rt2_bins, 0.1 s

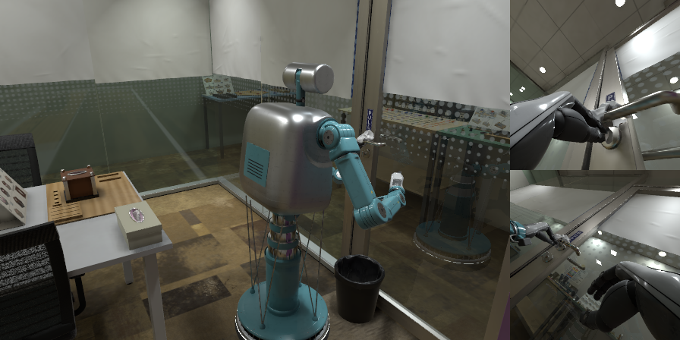R 506 -193 872, 72 47 -50, 42 28 86, 30, tips 15 24 124, 24 69 126, 7 70 125. L 600 126 975, 97 -3 22, 19 -43 -88, 0, tips 13 -43 125, 22 -48 125, 3 -48 126. Base. Camera -866 -1213 1517, 48 81 -34, 86 -52 -2

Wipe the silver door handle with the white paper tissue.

0 128 128 128 128 128 128 175 128 128 128 128 128 128 128 128 128 118 126 129 141 131 128 255 128 128 128 128 128 128 128 128 128 128 128 128
